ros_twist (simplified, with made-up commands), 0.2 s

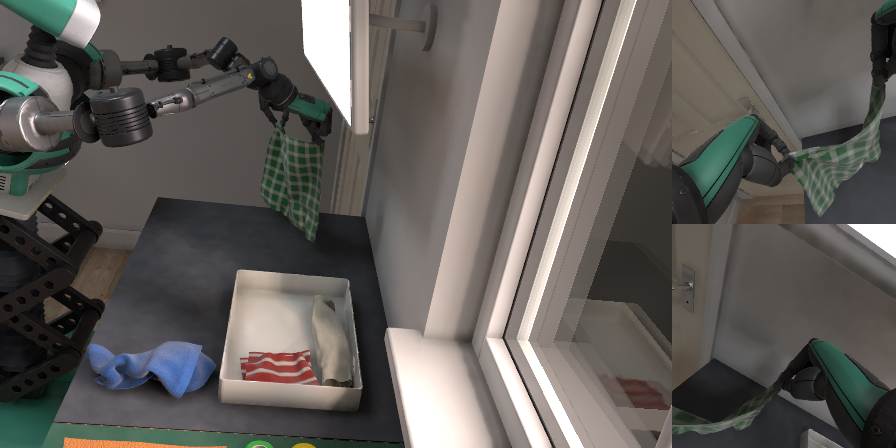R 709 -30 305, 23 23 -95, 96 7 25, 0, tips 7 49 123, 19 38 121, 7 46 63, -10 43 56, -22 42 51. L 615 141 279, 29 -12 -95, -92 -31 -24, 0, tips 16 -38 123, 17 -53 124, 7 -45 63, -10 -43 56, -22 -42 51. Base. Camera 620 -1492 808, 10 89 -44, 99 -4 13

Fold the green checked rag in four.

right_twist: {linear: {x: 0.085, y: 0.069, z: -0.006}, angular: {x: -0.02, y: 0.03, z: 0.03}}
right_gripper: {position: 0.001}
right_thumb: {thumb_x: 0.000, thumb_y: 0.000, thumb_z: 0.000}
right_index: {index_x: 0.000, index_y: 0.000, index_z: 0.000}
right_middle: {middle_x: 0.000, middle_y: 0.000, middle_z: 0.000}
right_ring: {ring_x: 0.000, ring_y: 0.000, ring_z: 0.000}
right_little: {little_x: 0.000, little_y: 0.000, little_z: 0.000}
left_twist: {linear: {x: -0.004, y: 0.042, z: -0.020}, angular: {x: 0.01, y: 0.03, z: 0.30}}
left_gripper: {position: 0.000}
left_thumb: {thumb_x: 0.000, thumb_y: 0.000, thumb_z: 0.000}
left_index: {index_x: 0.000, index_y: 0.000, index_z: 0.000}
left_middle: {middle_x: 0.000, middle_y: 0.000, middle_z: 0.000}
left_ring: {ring_x: 0.000, ring_y: 0.000, ring_z: 0.000}
left_little: {little_x: 0.000, little_y: 0.000, little_z: 0.000}
cmd_vel: {linear: {x: 0.000, y: 0.000}, angular: {z: 0.00}}
